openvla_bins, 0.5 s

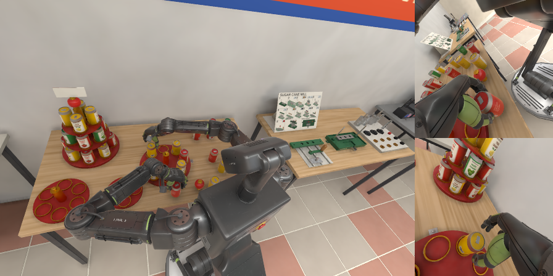R -315 29 1090, -17 68 72, -79 -52 31, 63, tips 15 8 125, 24 86 126, 7 86 125, -10 40 66, -22 40 59. L -157 249 977, -16 69 71, -92 16 -36, 44, tips 15 -16 124, 24 -75 125, 6 -76 125, -10 -42 57, -21 -41 52. Base. Camera 972, 17 -68 -71

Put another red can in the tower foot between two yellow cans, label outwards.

190 87 158 127 132 132 166 128 128 128 128 128 128 128 128 128 128 128 128 129 127 129 122 55 114 138 89 88 78 128 128 128 128 128 128 128 128 128 128 128 128 128 128 128 128 128 128
